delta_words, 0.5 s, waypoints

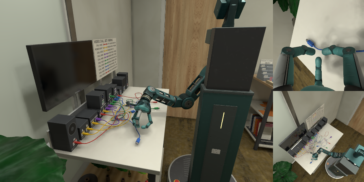R 7 490 722, -22 80 -56, 29 60 75, 21, tips 0 -19 136, 17 10 136, -17 10 137. Base. Camera 535, 0 35 94, 100 1 0

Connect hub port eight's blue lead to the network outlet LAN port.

R right 2 down 9 near 36 ccw 5 open 1t500499500i500500500m500500500 B500500500
